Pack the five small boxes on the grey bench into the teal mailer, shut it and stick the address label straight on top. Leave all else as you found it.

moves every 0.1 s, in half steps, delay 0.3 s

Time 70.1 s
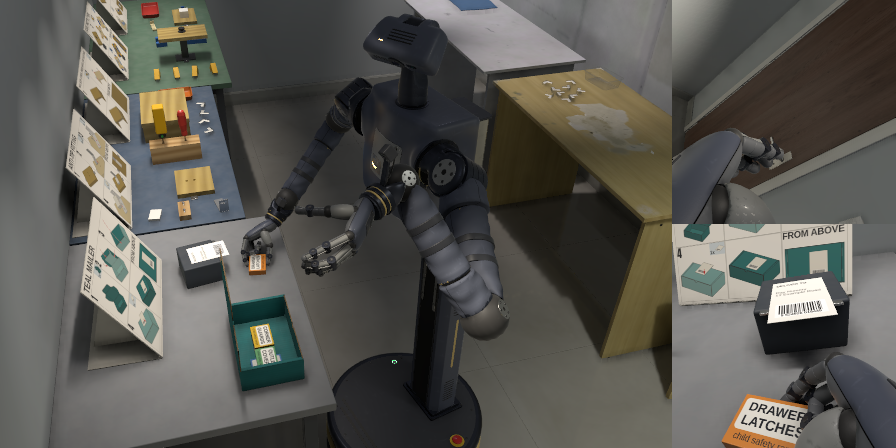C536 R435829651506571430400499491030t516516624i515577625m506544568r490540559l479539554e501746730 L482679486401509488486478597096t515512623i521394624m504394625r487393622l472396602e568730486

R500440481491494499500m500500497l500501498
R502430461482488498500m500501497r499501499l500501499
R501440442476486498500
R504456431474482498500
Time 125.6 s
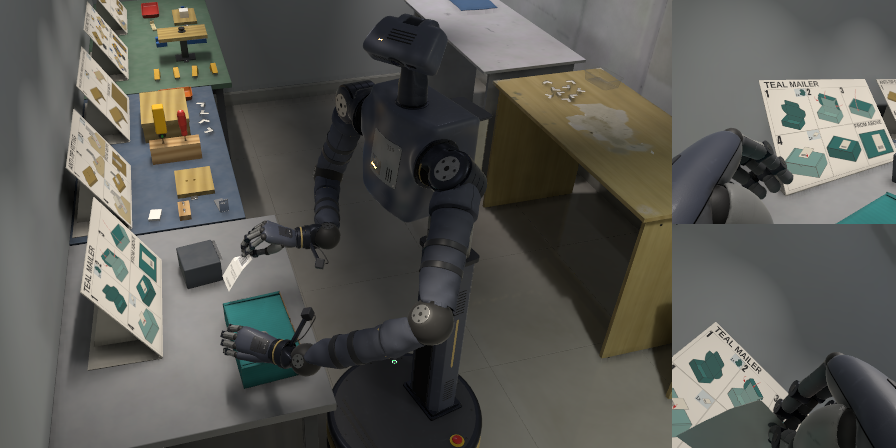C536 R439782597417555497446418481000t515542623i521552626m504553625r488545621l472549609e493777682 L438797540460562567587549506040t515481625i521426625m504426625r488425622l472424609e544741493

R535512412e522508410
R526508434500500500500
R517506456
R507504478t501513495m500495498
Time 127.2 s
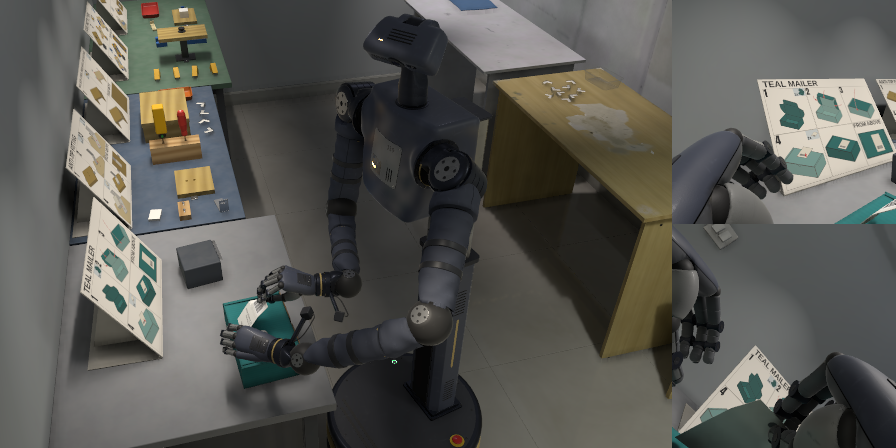C536 R450794568416554504447418478000t515542623i521552626m504553625r488545621l472549609e501781653 L437798544460562567587550506040t515481625i521426625m504426625r488425622l472424609e543742495

R516528505 L486522558501500502500
R516530505 L486520547
R516530505 L489520536
R514528504 L494520525
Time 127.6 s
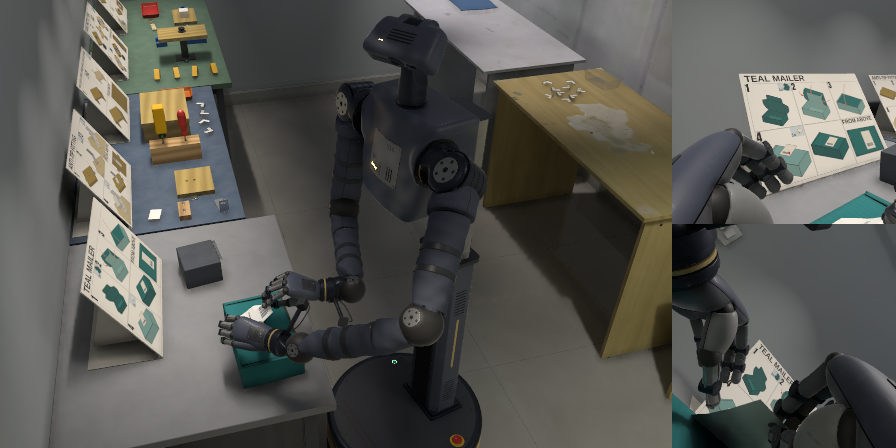C536 R453799569416554504447418478000t515542623i521552626m504553625r488545621l472549609e503781653 L434802556460562567586550505040t515481625i521426625m504426625r488425622l472424609e540750502

R511526502 L497520516
R507516502 L499520509
Rt501509497i499492497m500496498 L498518507
Rt500503499i500497499m500499499 L499516504
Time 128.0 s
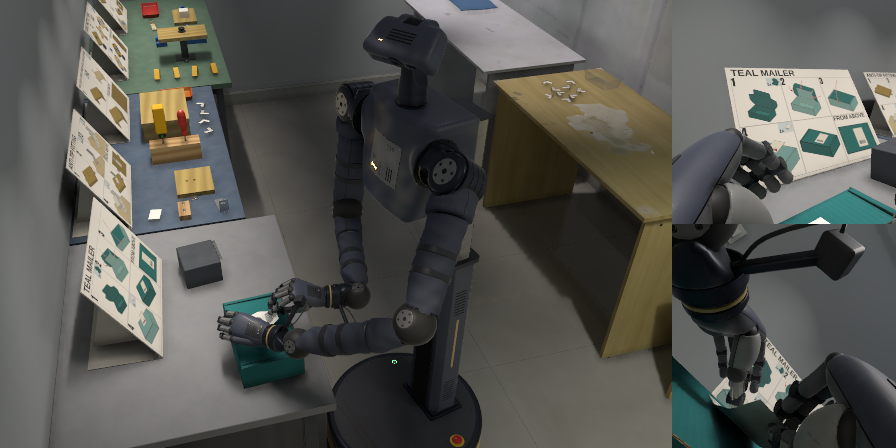C536 R456805570416554504447418478000t515542623i521552626m504553625r488545621l472549609e505781653 L432807562459562567586550505040t515481625i521426625m504426625r488425622l472424609e538754506

Rt500499500i500501500m500501500r500501500l500501500
Rt500498500i500502500m500503500r500503500l500503500 Lt495506500
R498500501t500497500i500503500m500504500r500504500l500504500 Lt494508500
Rt500496500i500504500m500505500r500505500l500505500 L499508503
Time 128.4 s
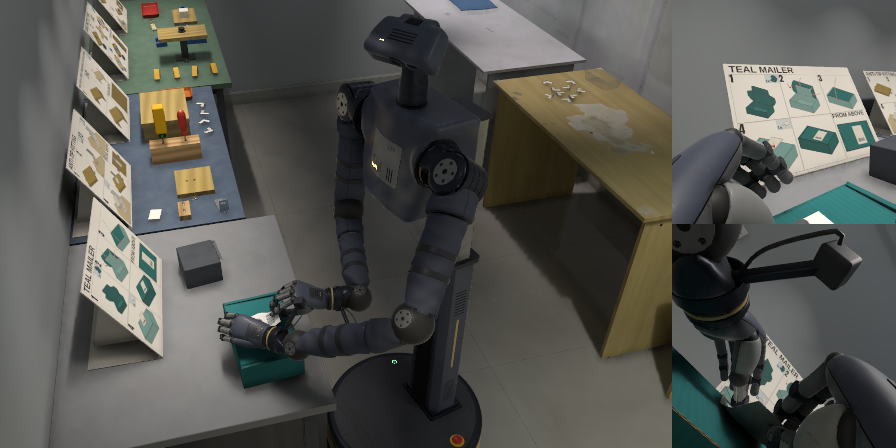C536 R456806570416554504447418478000t515541624i521553626m504553625r488545620l472550609e505781653 L432808563459562567586551506035t519476624i521426625m504426625r488425622l472424609e537755508

Rt500491501i500508500m500507501r500512501l500510500 Lt493510501
Rt500490501r500510500l500511500 Lt492510501
Rt500491501r500509501l500508500 Lt492511501
Rt499493500r499506501l500504500 Lt492512501
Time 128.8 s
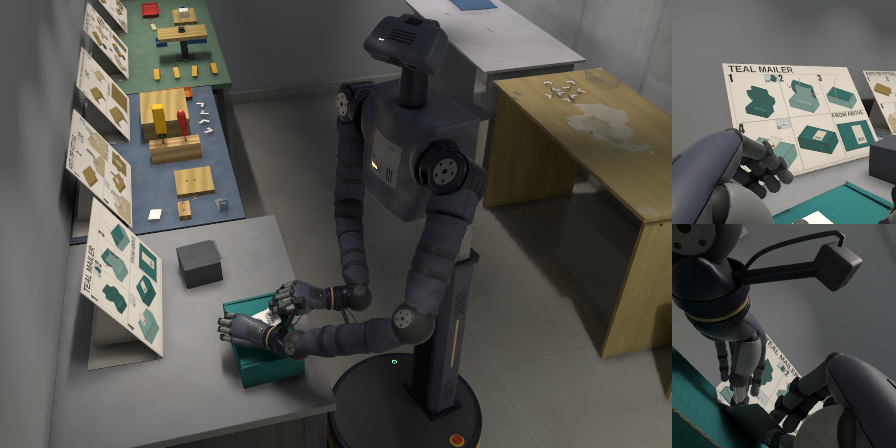C536 R456806570416554504447418478007t515536624i521558626m504559625r488552621l472556609e505781653 L432808563459562567586551506035t518476623i521426625m504426625r488425622l472424609e537755508

R500500500t499494500i500502500m500502500r499506501l500504500 L502510499t491512501
R508500504t499495499m500502500l500503500 Lt491513501
R519500506t498497499
R528500507 L502512499497500499500t490513501
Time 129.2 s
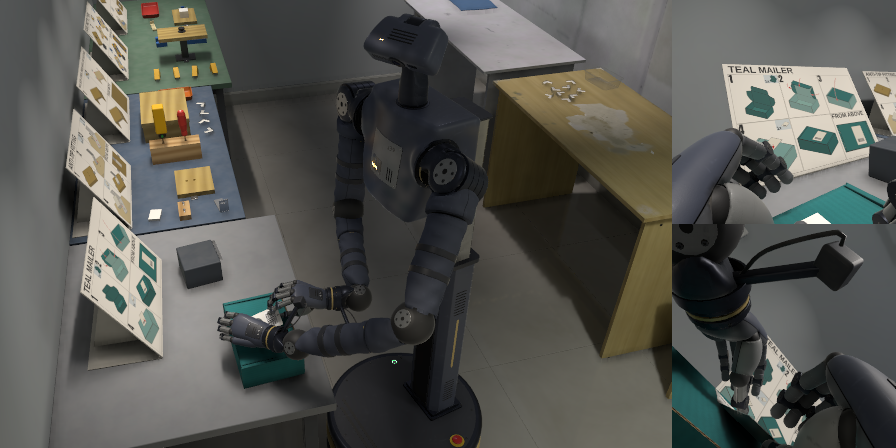C536 R456806570416554504447418478021t516527625i521563626m504562625r488562622l472565609e505781653 L432808563459562567586551506036t517477624i521426625m504426625r488425622l472424609e537755508

R535498509t498497500i500503500m500503500r500502500l500502500 Lt488511500
R547498514t497497500 Lt486509500
R553494520500498500500t498500500i500502500m500502500r500502500 Lt483506499
R536482536500494500500t500504501e504502549 Lt482505499
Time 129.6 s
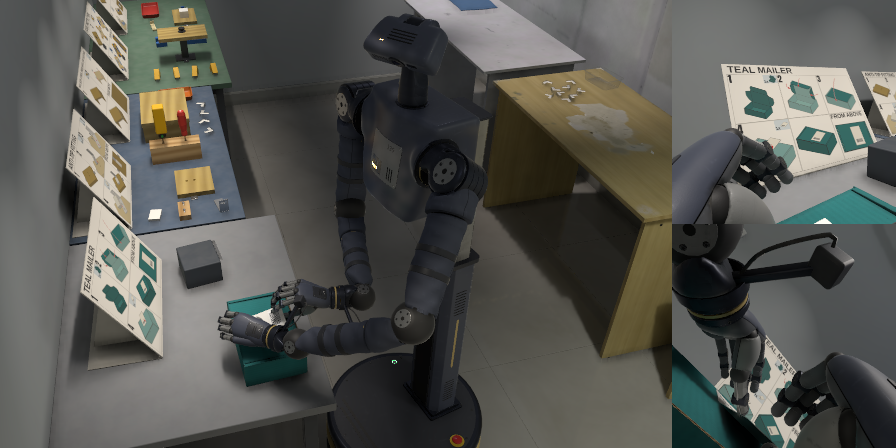C536 R461806572416554505447418478025t516525624i521564626m504565625r487565622l472567609e508782654 L432807564460562568586550505043t521484625i521426625m504426625r488425622l472424609e537755507

R517468556500488500500t501498501i500506500m500506500r500506500l500506500e487500579 Lt481505498
R506460572502484499500t501495500i500508500m500508500r500508500l500508500e477494599 Lt481505498
R502454580500484500500e471488607 Lt480504498
R499452577500484500500 Lt480504498
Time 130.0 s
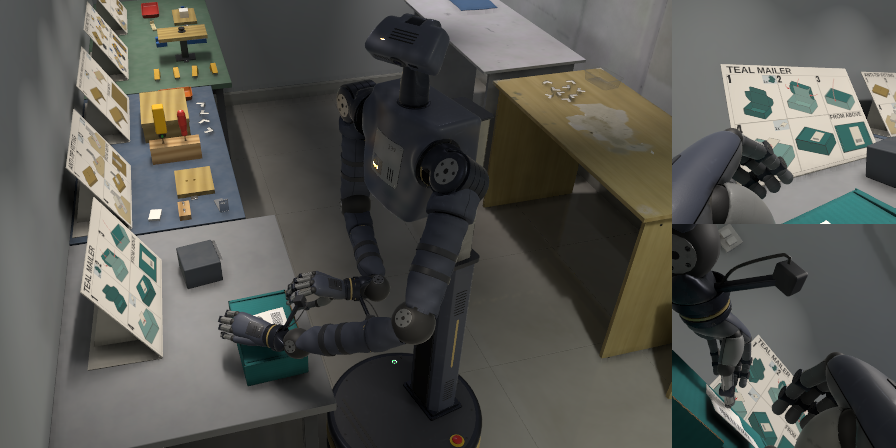C536 R470802580416554500448418476028t514525625i521568626m504568626r487568622l472570609e509782665 L432807564460561568586550506042t520483625i521426625m504426625r488425622l472424609e537755507

R496456569501484502500 Lt479503498
R497468552501488502500
R497480535500494500500 Lt480503498
R497490516500496500500
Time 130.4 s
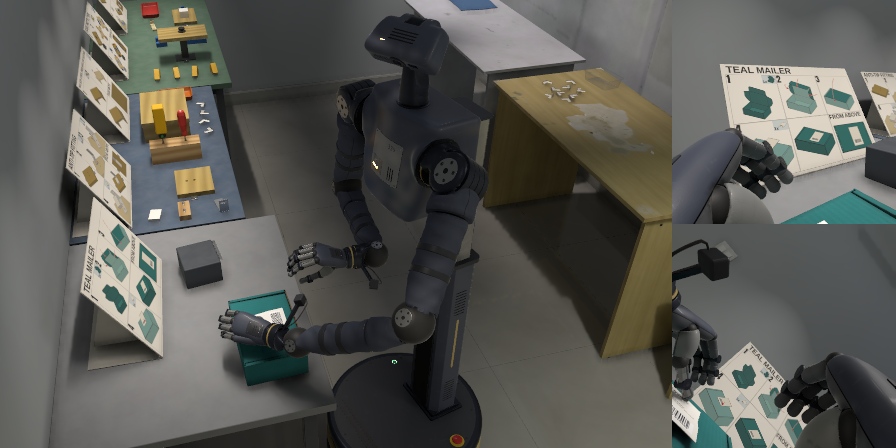C536 R471791596416554490452418469040t515520624i521574626m504574626r487575622l472576609e503778688 L432807564460562568586550506041t517482625i521426625m504426625r488425622l472424609e537755507

hold
Lt481505497
hold
Lt483507498
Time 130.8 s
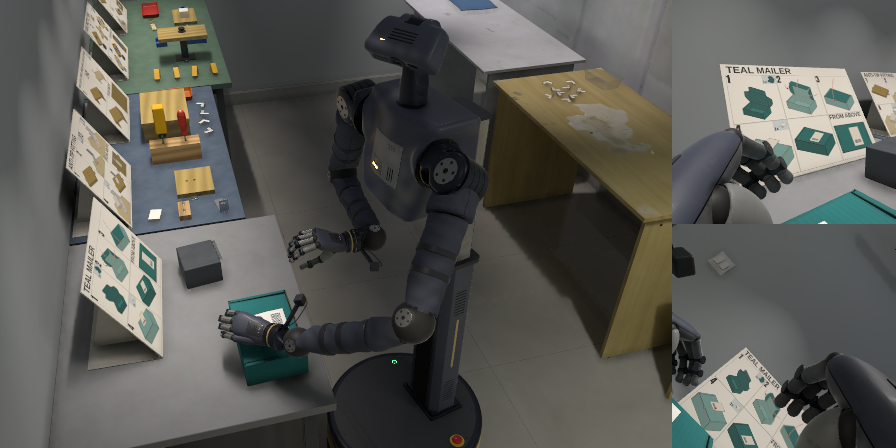C536 R471788601417553486453418467040t515520624i521574626m504574626r487575622l472577609e501775694 L432807564460562568586550506039t515480624i521426625m504426625r488425622l472424609e537755507

Lt487512500
R496500499 Lt489513500
R495500498 Lt490514500
Lt491516500
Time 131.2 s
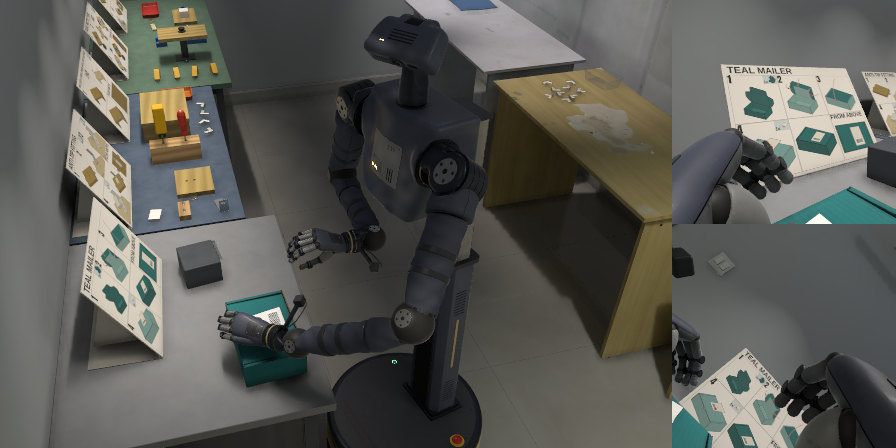C536 R471788601417553486453418467040t515520624i521574626m504574626r487575622l472577609e501775694 L432807564460562568586550505034t510475623i521426625m504426625r488425622l472424609e537755507

Lt492517500
Lt493518501
Lt493519501
L504510499t493519501
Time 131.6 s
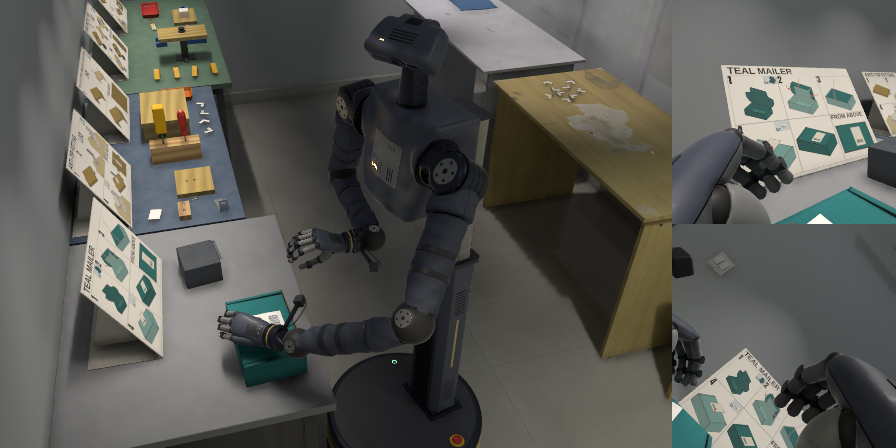C536 R470788601417553486453418467040t515520624i521574626m504574626r487575622l472577609e501775694 L432807563459562567586551505035t511476623i521426625m504426625r488425622l472424609e537755507

L511498502t494520500
L525492506t495520500
L542494511t497517500
L544502512t499512500
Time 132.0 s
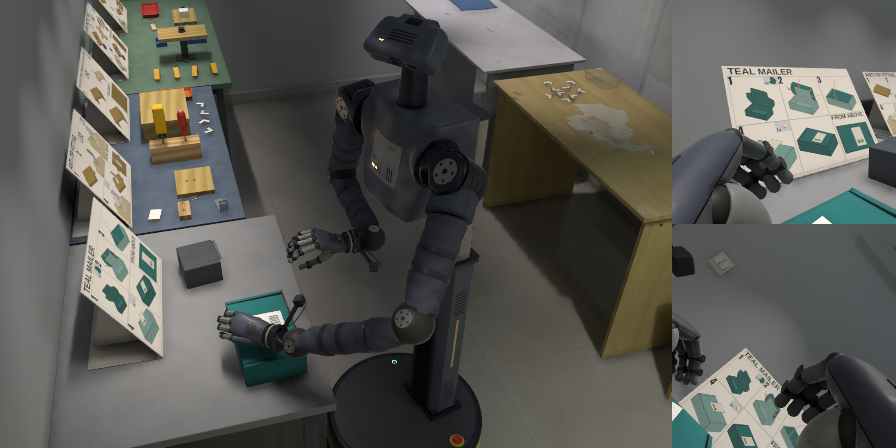C536 R470788601417554486453418467040t515520624i521574626m504574626r487575622l472577609e501775694 L432806563459562567586550505040t510480624i521426625m504426625r488425622l472424609e538755507

R500500500 L538514512t501507500
L526524508t502503500
L515532506t502502500
L508522504t501505500
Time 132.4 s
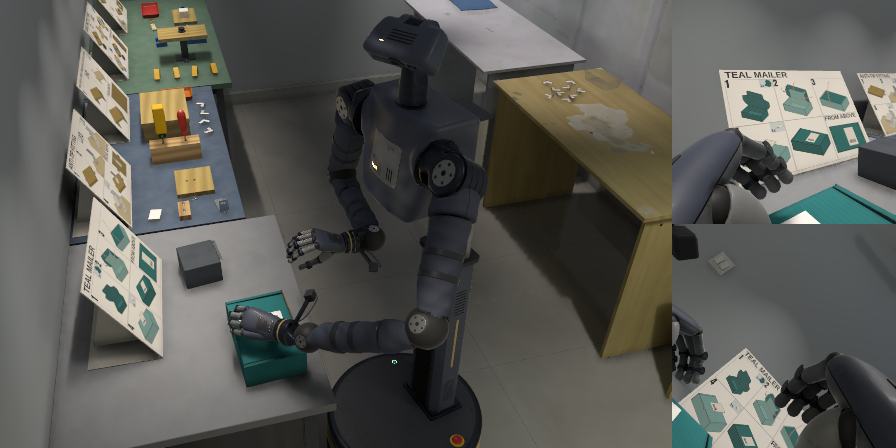C536 R470788601417553486453418467040t515520624i521574626m504574626r487575622l472577609e501775694 L440805566459562567586551505048t510489625i521426625m504426625r488425622l472424609e546757505

L506502506t498507500
L516490509t497508500
L534490514t497506500
L542498513t499502500
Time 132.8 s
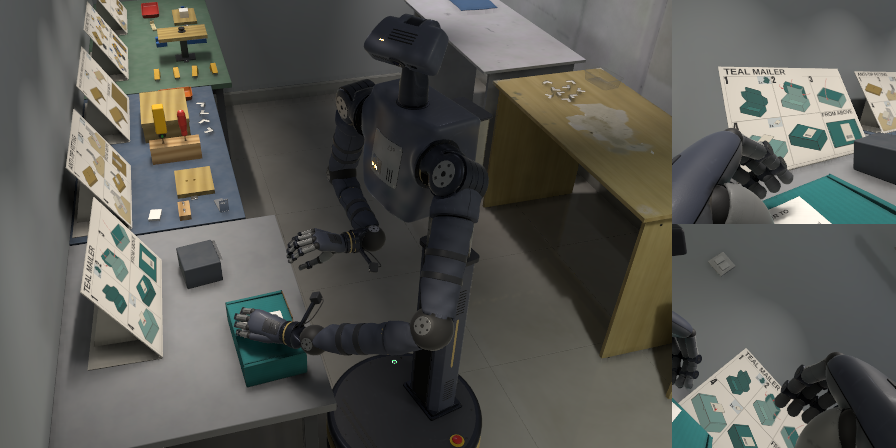C536 R470788601417553486453418467040t515520624i521574626m504574626r487575622l472577609e501775694 L442807566460563567586550505042t516483625i521426625m504426625r488425622l472424609e547757506

L539508510t501495500
L526518508t502493500
L510524505t501493500
L501522502t500497500
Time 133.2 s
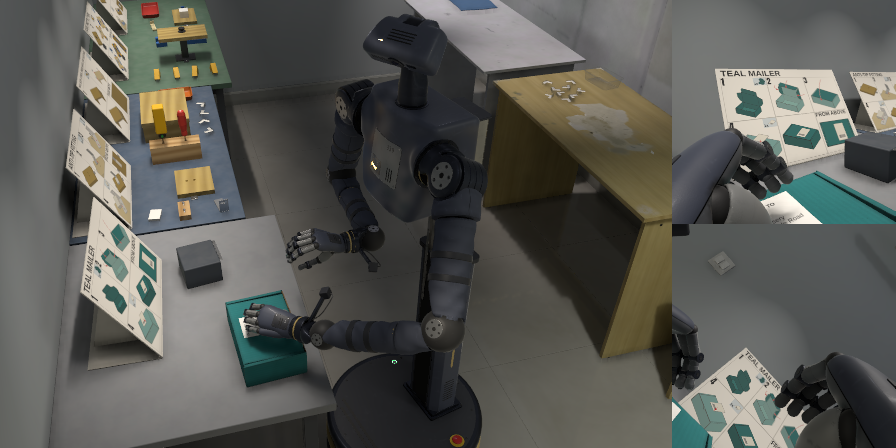C536 R470788601417553486453418467040t515520624i521574626m504574626r487575622l472577609e501775694 L450806569460563567586550505046t514487625i521426625m504426625r488425622l472424609e555759506

L500516500
Lt495504500
Lt494506501
Lt493508501
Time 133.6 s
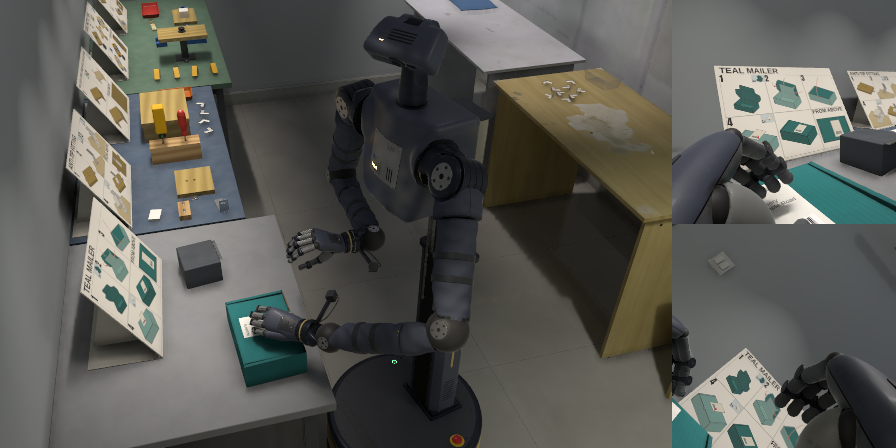C536 R470788601417553486453418467040t515520624i521574626m504574626r487575622l472577609e501775694 L452809569460562567586550505034t520475624i521426625m504426625r488425622l472424609e556760507

L498498501t492509501
L498480501t491510501
L504454488500498500500t492510500
L514430472503494497500t497505500
L525422456506490494500t503503500i500495500m500495500r500495500l500495500
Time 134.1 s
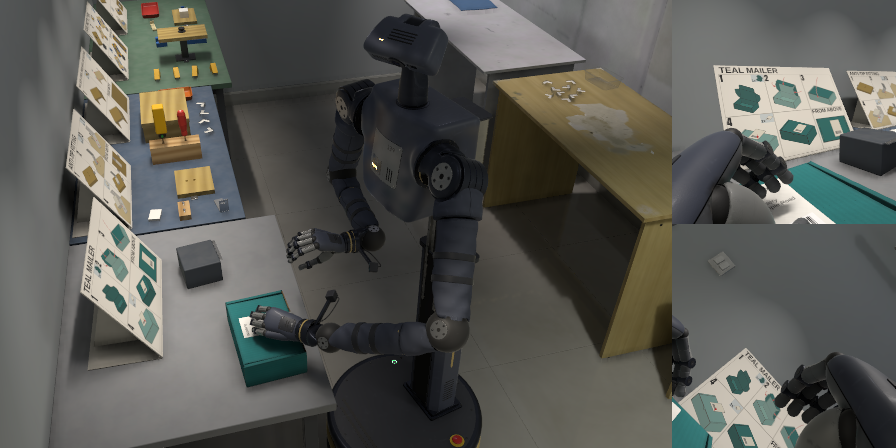C536 R470788601417553486453418467040t515520624i521574626m504574626r487575622l472577609e501775694 L451808569460562567586550505037t516478624i521426625m504426625r488425622l472424609e557760506

L531424443508488493500t504501500
L533428436508486493500
L535434431509484490500
L538450426509484490500
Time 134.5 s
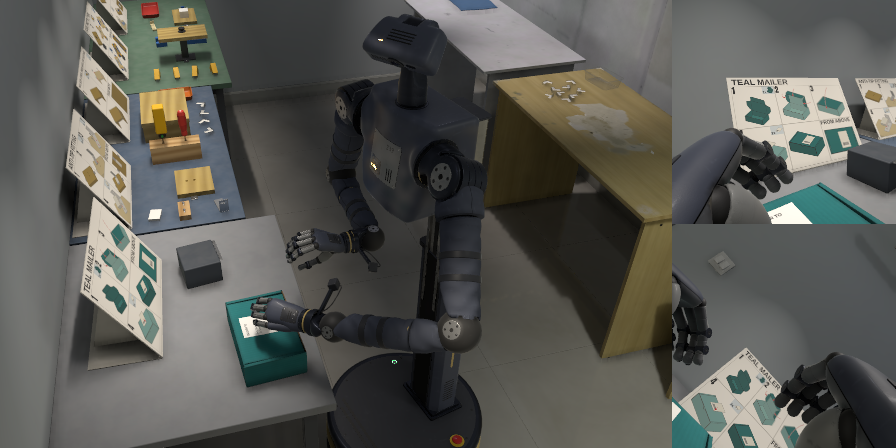C536 R470788601417553486453418467040t515520624i521574626m504574626r487575622l472577609e501775694 L455793562458562566588547512048t512486624i521424625m504423625r488423622l472421609e566752498

L542468418509484490500
L546490412509482490500
L545510410509482490500
L543526416509484490500
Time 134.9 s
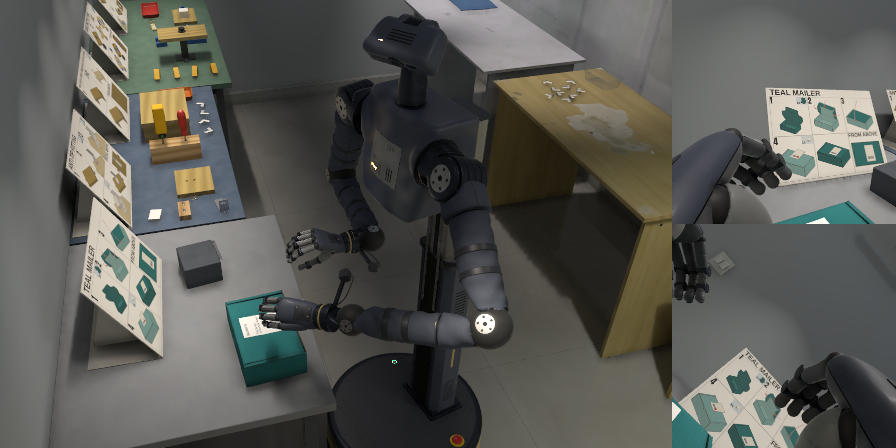C536 R470788601417553486453418467040t515520624i521574626m504574626r487575622l472577609e501775694 L464780543454561565588538527050t514486624i521421625m504421625r488421622l472419609e580741492

L540536421509486490500
L532536434508488493500
L524528452505492496500
L514518474501496497500
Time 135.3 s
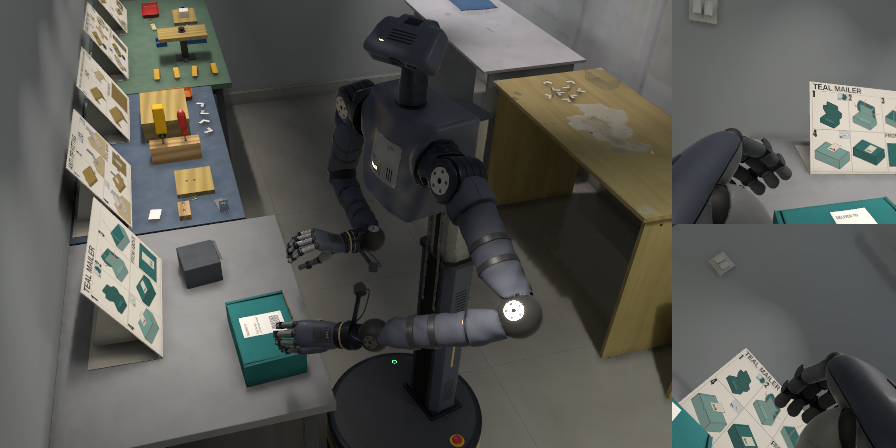C536 R470788601417553486453418467040t515520624i521574626m504574626r487575622l472577609e501775694 L473783527451560563587531539050t514486624i521421625m504421625r488421622l472419609e589731490

L505508490499498498500
hold
hold
hold
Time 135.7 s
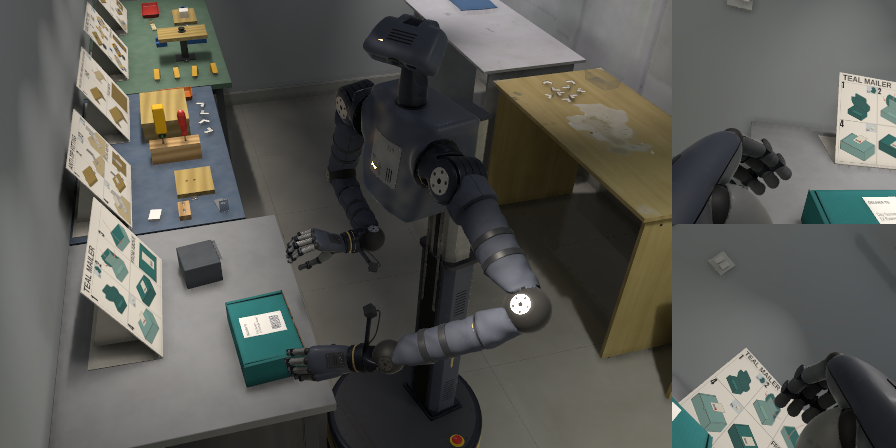C536 R470788601417553486453418467040t515520624i521574626m504574626r487575622l472577609e501775694 L477789517449559562586527544050t514486624i521421625m504421625r488421622l472419609e590728489

hold
hold
hold
hold
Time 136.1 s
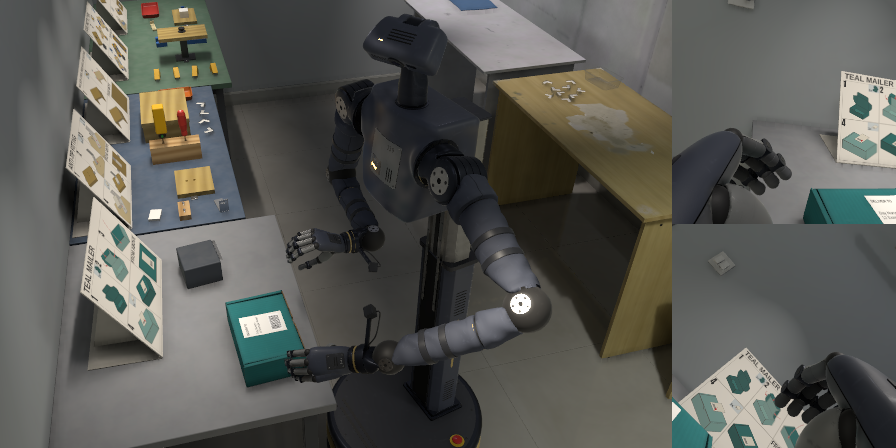C536 R470788601417554486453418467040t515520624i521574626m504574626r487575622l472577609e501775694 L477789517449560562586527544050t514486624i521421625m504421625r488421622l472419609e590728489

hold
hold
hold
hold
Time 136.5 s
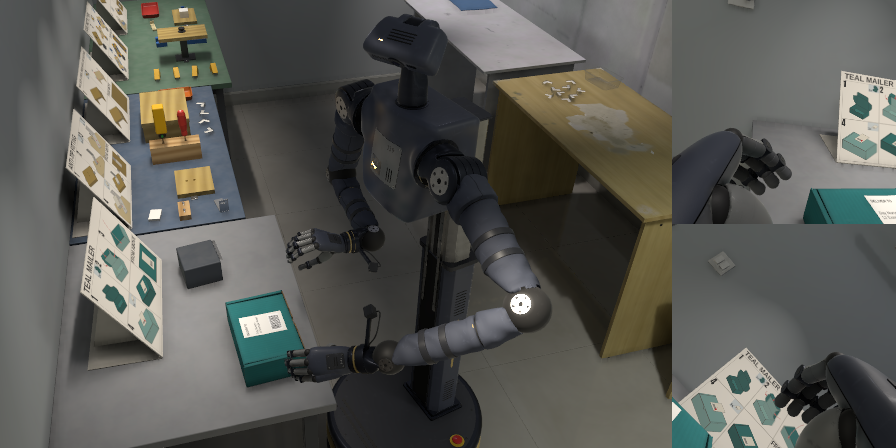C536 R470788601417554486453418467040t515520624i521574626m504574626r487575622l472577609e501775694 L477789517449560562586527544050t514486624i521421625m504421625r488421622l472419609e590728489

done
